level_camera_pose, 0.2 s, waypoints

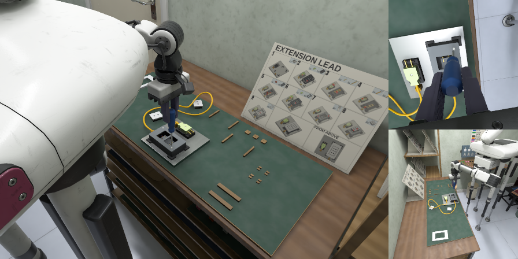R -57 457 591, 0 100 -1, -65 -1 -76, 22. Base. Camera 636, 2 65 76, 100 -2 0
R486614398500600499435499424022 B500500500

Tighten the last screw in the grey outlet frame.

R486615397500600499444499417013
